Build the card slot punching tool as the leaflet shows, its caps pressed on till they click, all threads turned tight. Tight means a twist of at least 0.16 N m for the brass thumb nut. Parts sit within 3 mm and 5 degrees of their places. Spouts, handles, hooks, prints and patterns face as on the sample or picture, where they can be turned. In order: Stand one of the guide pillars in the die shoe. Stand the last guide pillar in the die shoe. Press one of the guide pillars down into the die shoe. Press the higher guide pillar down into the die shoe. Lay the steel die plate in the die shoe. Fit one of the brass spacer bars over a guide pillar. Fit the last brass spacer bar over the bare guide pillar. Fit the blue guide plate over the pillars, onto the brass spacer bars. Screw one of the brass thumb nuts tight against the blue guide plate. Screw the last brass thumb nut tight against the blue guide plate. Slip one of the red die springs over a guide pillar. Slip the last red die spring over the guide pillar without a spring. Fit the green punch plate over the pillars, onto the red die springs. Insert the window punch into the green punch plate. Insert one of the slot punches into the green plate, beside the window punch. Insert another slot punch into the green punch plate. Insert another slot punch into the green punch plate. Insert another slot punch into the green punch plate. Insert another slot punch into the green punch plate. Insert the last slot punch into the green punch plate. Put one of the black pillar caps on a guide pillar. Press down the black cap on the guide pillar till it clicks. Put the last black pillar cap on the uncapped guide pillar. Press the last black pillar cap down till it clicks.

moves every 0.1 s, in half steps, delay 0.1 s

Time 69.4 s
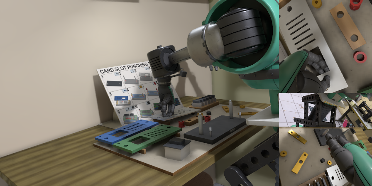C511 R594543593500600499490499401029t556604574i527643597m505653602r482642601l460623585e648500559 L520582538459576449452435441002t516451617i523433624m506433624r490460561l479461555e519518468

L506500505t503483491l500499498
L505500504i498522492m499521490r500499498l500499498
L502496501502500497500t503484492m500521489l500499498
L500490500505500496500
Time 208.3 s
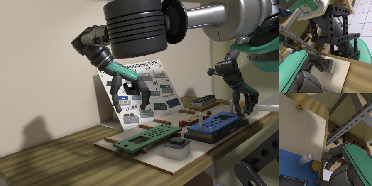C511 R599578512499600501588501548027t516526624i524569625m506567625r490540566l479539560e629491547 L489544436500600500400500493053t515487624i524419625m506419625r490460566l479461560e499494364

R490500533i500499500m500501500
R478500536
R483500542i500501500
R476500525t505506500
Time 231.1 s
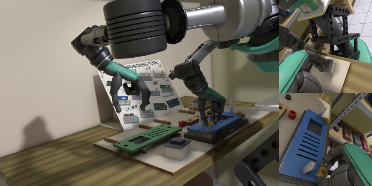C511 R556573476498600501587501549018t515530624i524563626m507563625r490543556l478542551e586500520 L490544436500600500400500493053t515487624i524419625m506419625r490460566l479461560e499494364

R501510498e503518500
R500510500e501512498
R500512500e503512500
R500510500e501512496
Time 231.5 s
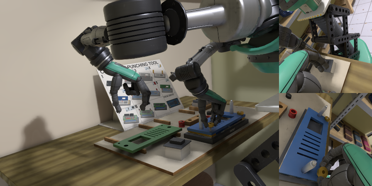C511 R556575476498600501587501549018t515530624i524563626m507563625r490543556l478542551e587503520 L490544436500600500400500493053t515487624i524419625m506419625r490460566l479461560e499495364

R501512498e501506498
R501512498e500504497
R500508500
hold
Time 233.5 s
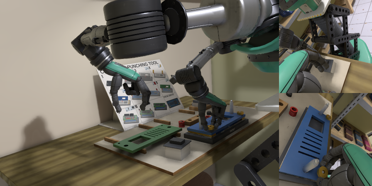C511 R556577476498600501587501549023t515528624i524566626m506565625r490543556l478542551e587505520 L490544436500600500400500493053t515487624i524419625m506419625r490460566l479461560e499494364

Rr500499502l500499501
Rt500499500r500496504l501498505
R495500494498502499500r500499505l500499504
R491502486500502497500r500499503l501498504e495520486
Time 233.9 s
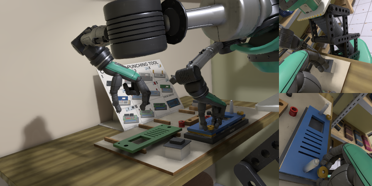C511 R556577476498600501587501549028t515525624i524568626m507568625r490541559l478540553e587505520 L490544436500600500400500493053t515487624i524419625m506419625r490460566l479461560e499494364

R497502470500502497500i500499500r500501504l500499504e496536479
R509502462i499497499l501499504e502540481
R526500485i498494499r500500502e512516507
R538500519i498492498r500500502e518480533
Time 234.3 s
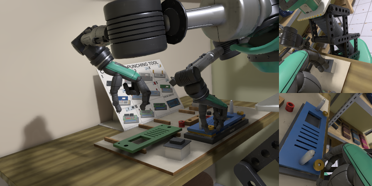C511 R556578471500600500588500548029t515525624i524572626m506568625r490541563l479539558e586511516 L490544436500600500400500493053t515487624i524419625m506419625r490460566l479461560e499494364

R518500536i499497499e508460529
R486500535i501500500r500499501e494456511
R478500539i501501501r500499501e494458508
R484500541t504503500e503472512
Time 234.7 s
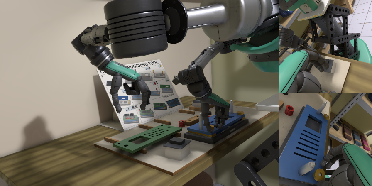C511 R558578477499600500588501548030t511522625i524567625m506568625r490541565l479539559e588505521 L490544436500600500400500493053t515487624i524419625m506419625r490460566l479461560e499494364

R474498521t505506499i500501500e496498495
R464500488t503507499e488528476
R482500467t501502500e491542476
R510500460t499500500e502544487
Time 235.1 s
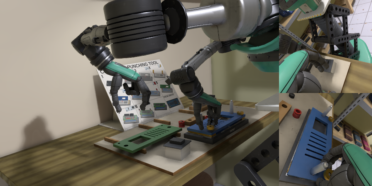C511 R552578479500600500588500547027t516527624i524568625m507570625r490540565l479539559e587504520 L490544436500600500400500493053t515487624i524419625m506419625r490460566l479461560e499494364

R518500453t499499500e505542484
R518500453m499494499e504540481
R530498483i498494499e512518507
R538500519i498492499m500499500e519486534
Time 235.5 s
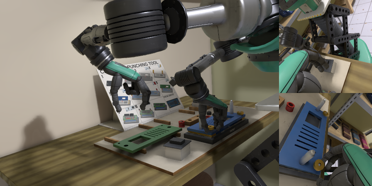C511 R556578471500600500588500548029t515526624i525572626m506567625r490540565l479539559e587512516 L490544436500600500400500493053t515487624i524419625m506419625r490460566l479461560e499494364

R515500536m500501500l500500501e514474531
R486498535i501500500r500500501e503480512
R481500538i501501500
R486500539
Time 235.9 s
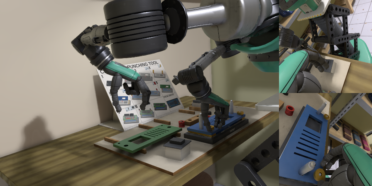C511 R558577477499600500588501548030t511522624i524567625m506568625r490540566l479539560e590509521 L490544436500600500400500493053t515487624i524419625m506419625r490460566l479461560e499494364

R474500518t505506500
R463500490e480510473
R483500470e485520474
R510498460t499500500e498526483
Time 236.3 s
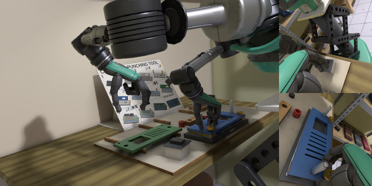C511 R553578478500600500588500547028t516527625i524567625m507572626r490540566l479539560e588510519 L490544436500600500400500493053t515487624i524419625m506419625r490460566l479461560e499494364

R519498452t499499500m500495499e498524483
R518500453m500494499
R530500483e505500506
R538500519i498492499m499500500e518476533
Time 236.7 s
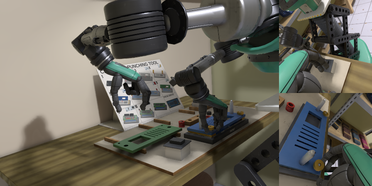C511 R556578471500600500588500548029t515526625i525572626m507567625r490540566l479539560e588514516 L490544436500600500400500493053t515487624i524419625m506419625r490460566l479461560e499494364

R516500535m500501500e514472531
R486500535i499500500e503482512
R480500537i500501500
R484498541
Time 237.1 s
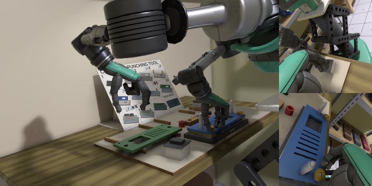C511 R558578477499600500588501548030t511523625i523567625m506568625r490540566l479539560e590509521 L490544436500600500400500493053t515487624i524419625m506419625r490460566l479461560e499494364

R476500519t505505499
R466500489t504507499e480510473
R482500467t501502499e483520472
R509498462t499500500e498526483
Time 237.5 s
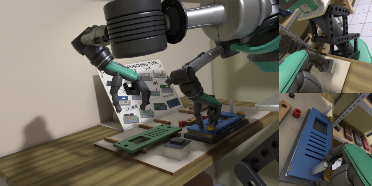C511 R552578479500600500588500547027t516527624i523567625m507570626r490540566l479539560e589509520 L490544436500600500400500493053t515487624i524419625m506419625r490460566l479461560e499494364

R518498453m499495499e498524483
R518498453
R529500482e505502506
R538500519i499492499e516478535
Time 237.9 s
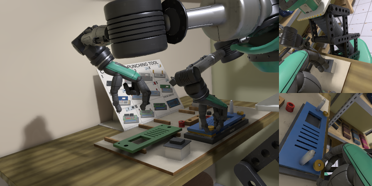C511 R557577471499600501588500548028t515526624i524570625m506567625r490540566l479539560e588513517 L490544436500600500400500493053t515487624i524419625m506419625r490460566l479461560e499494364

R518500536i500497500e513472532
R486500535i500500501m500501500
R480500537i500501500
R484500541t504502500
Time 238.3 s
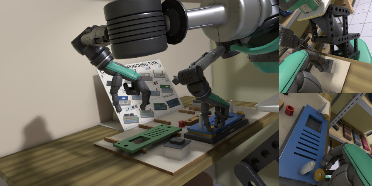C511 R557578478499600500588501548031t511522625i524567626m506568625r490540566l479539560e590509522 L490544436500600500400500493053t515487624i524419625m506419625r490460566l479461560e499494364

R476500519t505505500
R466500489t504507499
R482498467t501503500e484518471
R507498460t499500500e499528482
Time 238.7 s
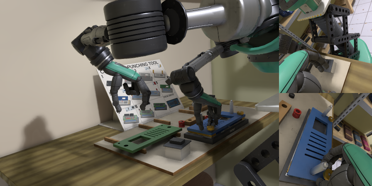C511 R552578479500600500588500548027t516527624i524567625m506570626r490540566l479539560e588509520 L490544436500600500400500493053t515487624i524419625m506419625r490460566l479461560e499494364

R518500453m500495499e498526483
R518500453m500493499
R529498482e507502508
R538498519i499492499m499500500e518476533
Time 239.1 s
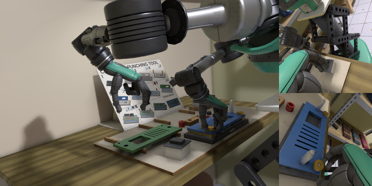C511 R556578471500600501588500548028t515526624i524572626m507567625r490540566l479539560e588514516 L490544436500600500400500493053t515487624i524419625m506419625r490460566l479461560e499494364

R518500536i500497500m500501500e509458532
R488500536e493456512
R480500537i500501500e493460510
R484500541t505502500e502472511
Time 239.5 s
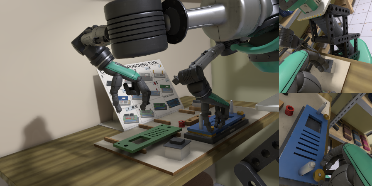C511 R558577477499600500588501548030t511522625i524567625m506567625r490540566l479539560e589507521 L490544436500600500400500493053t515487624i524419625m506419625r490460566l479461560e499494364

R474500518t506506500
R464500491t504507499e482514474
R484500468t501503499e489534474
R510498460t499500500e501540486
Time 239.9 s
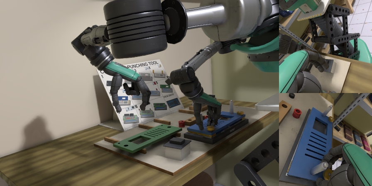C511 R552578479500600500588500547027t516527624i524567625m507569626r490540566l479539560e587505520 L490544436500600500400500493053t515487624i524419625m506419625r490460566l479461560e499494364

R517498450e503540482
R518500453m499494498e499530482
R530500483i499494499e508506506
R538500519i499492499m499500500e516476535
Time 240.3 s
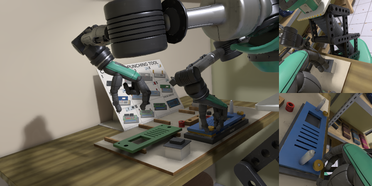C511 R556578471500600500588500548028t515526625i524572626m506567625r490540566l479539560e587512516 L490544436500600500400500493053t515487624i524419625m506419625r490460566l479461560e499494364

R515498536i500497500m500501501e507458530
R485498536i500501500e494456511
R480500537i500501500e494460508
R486500539i500501500e502472511
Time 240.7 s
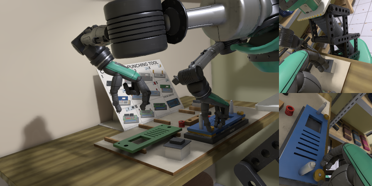C511 R558577477499600500588501548030t511522625i524567625m506568626r490540566l479539560e588505521 L490544436500600500400500493053t515487624i524419625m506419625r490460566l479461560e499494364

R476500519t505505499e495498496
R464498491t504507499e488526476
R486500475t501503500e494538481
R516500475t499500500e502516497
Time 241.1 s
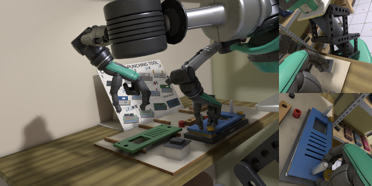C511 R553577479500600500588500547027t516526624i524568625m506570626r490540566l479539560e587505520 L490544436500600500400500493053t515487624i524419625m506419625r490460566l479461560e499494364

R522500481m500497499
hold
R503500500
hold
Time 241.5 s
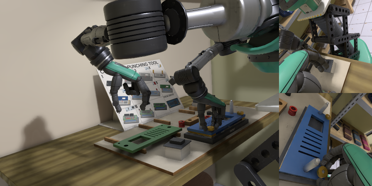C511 R555577476499600500588500548027t515526624i524568625m507568625r490540566l479539560e587507519 L490544436500600500400500493053t515487624i524419625m506419625r490460566l479461560e499494364

hold
hold
R495500494
R492500487e497514488
R497500470e497530480
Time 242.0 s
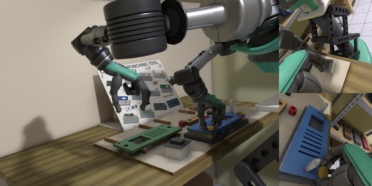C511 R555578476499600500588500547027t515526624i524568625m507568625r490540566l479539560e587507519 L490544436500600500400500493053t515487624i524419625m506419625r490460566l479461560e499494364

R507498460e500536480
R528500483i499494499e511518506
R538500519i499492499e518482533
R518500536e509460532
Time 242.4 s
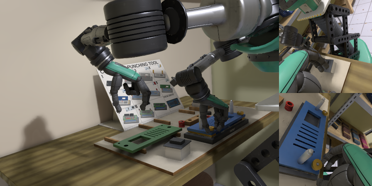C511 R557578471500600500588500548028t515526624i524570626m507568625r490540566l479539560e588512517 L490544436500600500400500493053t515487624i524419625m506419625r490460566l479461560e499494364

R486498535i500499500e494456511
R480498537i500501500e494460508
R483500540t505503500e502472511
R473500520e495498496
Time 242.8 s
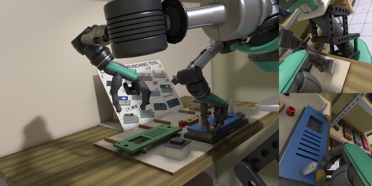C511 R557577478499600500588501548031t511521625i524567625m507568625r490540566l479539560e588504521 L490544436500600500400500493053t515487624i524419625m506419625r490460566l479461560e499494364

R463498490t504507499e486526475
R484500468t501502500e492542474
R512500461t499500500e504542485
R519500452e503540482
